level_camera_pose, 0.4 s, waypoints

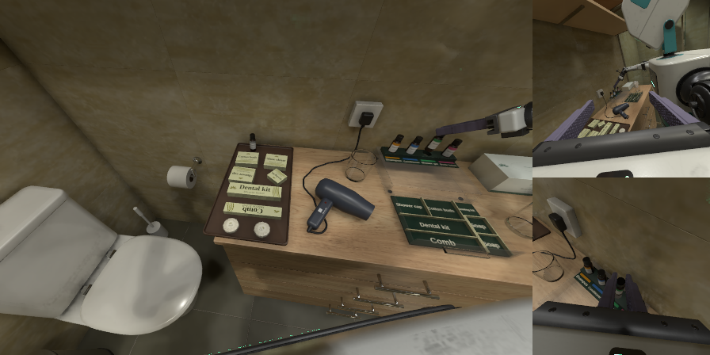R 577 334 510, -31 68 66, 91 1 42, 19. L -282 106 54, 94 7 35, 34 9 -94, 128. Base. Camera 489, 0 74 67, 100 0 0
R644583378469568566591501542019 L430527264594507535534509406128 B500500500

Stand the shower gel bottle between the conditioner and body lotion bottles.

R644584377470568566591500541016
